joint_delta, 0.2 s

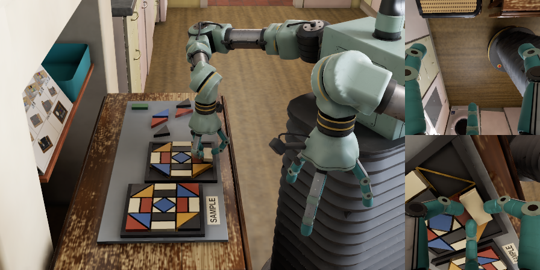R joints 71 64 -84 130 -137 105 122, 362 -291 792, 0 0 -100, -1 100 0, 29, tips 0 -23 132, 23 13 133, -17 7 131. L joints 113 49 -90 101 -119 131 -84, 466 275 1052, 0 0 -100, 0 -100 0, 142, tips 0 82 147, 71 -41 147, -71 -41 147. Torso joints 287. Base. Camera 1002 745 1600, -44 -73 -52, -86 51 1

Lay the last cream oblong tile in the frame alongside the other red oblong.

R489497498495493491508485t500501500i494497497m503500499 B500500500
